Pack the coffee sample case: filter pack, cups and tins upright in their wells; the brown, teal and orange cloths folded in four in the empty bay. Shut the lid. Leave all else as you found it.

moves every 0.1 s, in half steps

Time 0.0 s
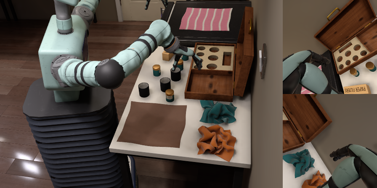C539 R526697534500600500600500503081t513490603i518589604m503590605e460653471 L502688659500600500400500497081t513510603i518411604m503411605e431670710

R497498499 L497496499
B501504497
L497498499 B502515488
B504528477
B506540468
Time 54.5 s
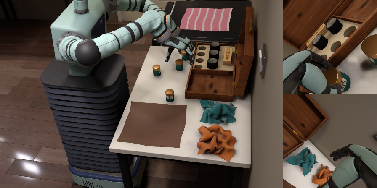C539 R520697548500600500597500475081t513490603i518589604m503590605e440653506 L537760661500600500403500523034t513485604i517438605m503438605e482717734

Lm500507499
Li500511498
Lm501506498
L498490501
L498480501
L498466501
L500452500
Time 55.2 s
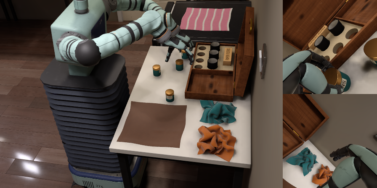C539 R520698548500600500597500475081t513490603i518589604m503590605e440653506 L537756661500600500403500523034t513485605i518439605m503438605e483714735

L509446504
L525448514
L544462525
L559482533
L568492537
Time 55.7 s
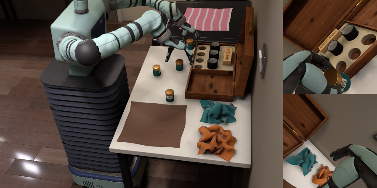C539 R520697548500600500597500475081t513490603i518589604m503590605e440653506 L546746666500600500403500523034t513485605i518439605m503438605e486708735

L571496538
L562504533
L547514525
L529520517
L511520508
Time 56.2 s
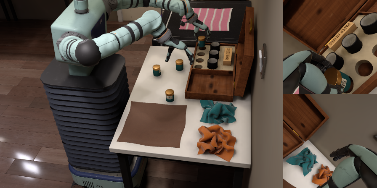C539 R520698548500600500597500475081t513490603i518589604m503590605e440653506 L562749674500600500403500523034t513485605i518439605m503438605e488709733

L501512502
hold
L497498499
hold
hold
L497498499
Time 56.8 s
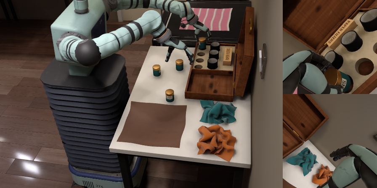C539 R520697548500600500597500475081t513490603i518589604m503590605e440653506 L562751674500600500403500523034t513485605i518439605m503438605e487710733

L496500500
L496502500
L497502499
L497504499
L497506499
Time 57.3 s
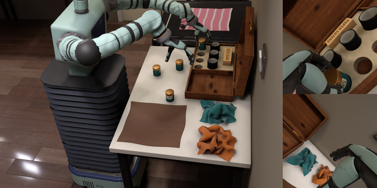C539 R520697548500600500597500475081t513490603i518589604m503590605e440653506 L562753674500600500403500523034t513485605i518439605m503438605e487711733

L497506499
L498508501
L498508501
L497508499
L497506499
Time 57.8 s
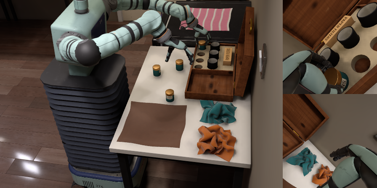C539 R520697548500600500597500475081t513490603i518589604m503590605e440653506 L562756674500600500403500523034t513485605i518439605m503438605e487712732

L498506501
L498506501
L497506499
L497504499
hold
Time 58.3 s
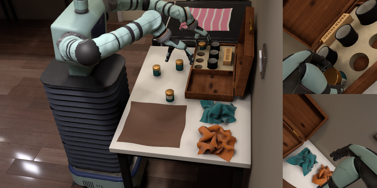C539 R520697548500600500597500475081t513490603i518589604m503590605e440653506 L562758674500600500403500523034t513485605i518439605m503438605e486714732

hold
Lt500487497i499508498m500504499
Lt500496500i500503500m500502500
Lt500501500i500499500m500499500
Lt500501500i500499500m500499500
Lt500502500i500498500m500498500
Lt500502500i500498500m500498500
Lt500505500i500494500m500495500
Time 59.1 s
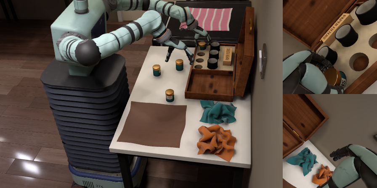C539 R520698548500600500597500475081t513490603i518589604m503590605e440653506 L562758674500600500403500523039t513487604i518436605m503435606e486714732

Lt500505500i500495500m500496500
Lt500505500
hold
hold
hold
L497488499
